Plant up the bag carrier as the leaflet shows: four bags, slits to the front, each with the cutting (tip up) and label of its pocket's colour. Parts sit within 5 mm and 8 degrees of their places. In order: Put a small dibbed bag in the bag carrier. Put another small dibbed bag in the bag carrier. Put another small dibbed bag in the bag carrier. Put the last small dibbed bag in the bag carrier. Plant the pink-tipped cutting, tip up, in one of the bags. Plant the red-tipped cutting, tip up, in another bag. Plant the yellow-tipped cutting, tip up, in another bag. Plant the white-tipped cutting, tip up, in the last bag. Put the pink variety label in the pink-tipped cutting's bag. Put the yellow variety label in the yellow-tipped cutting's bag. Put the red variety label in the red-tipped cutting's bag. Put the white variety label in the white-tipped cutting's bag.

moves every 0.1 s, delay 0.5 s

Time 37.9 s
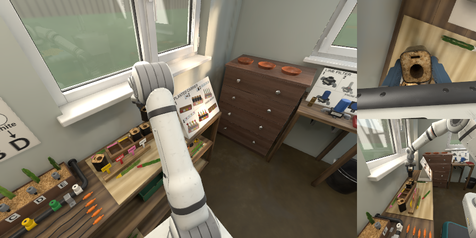C540 R449633436500597525597506475050e481539342

R473507469501475498500
R475513470501475498500
R478518473500475498500
R484526478499479497500
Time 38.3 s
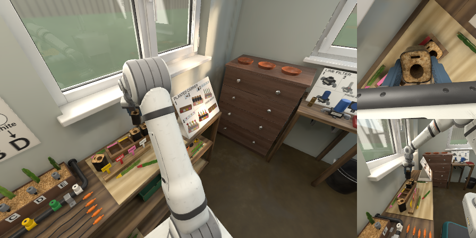C540 R438631426493597525600505507050e480534335

R490531483497484497500
R496530490497491497500
R499524495497496498500
R501515498
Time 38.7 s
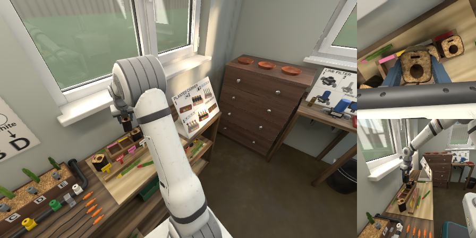C540 R425633412487596523589502545050e477532329

R501508500499499499500
R501503500
R500501500
hold
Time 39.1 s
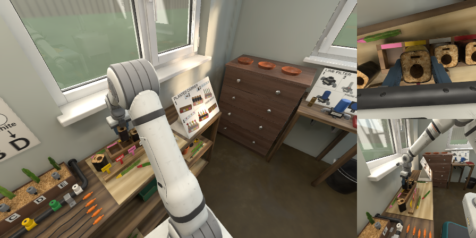C540 R420645405486597517576500565050e473535331

hold
R500502500
R500505500501500501500
R500513499
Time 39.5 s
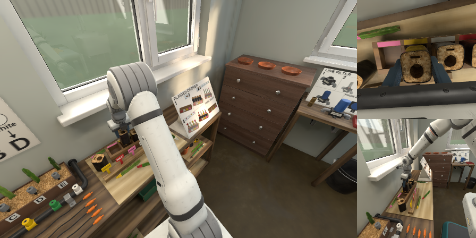C540 R420650404487598515575500566050e471537334

R501518499
R500520500
R500517500
R500511500
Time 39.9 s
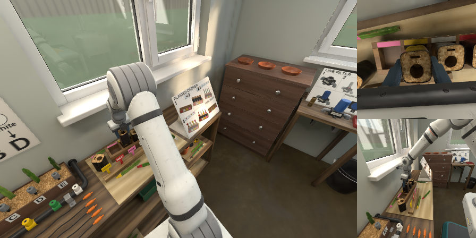C540 R420650404487598515575500566050e471537334

R500506500500500500510
R500503500500500500508
hold
hold
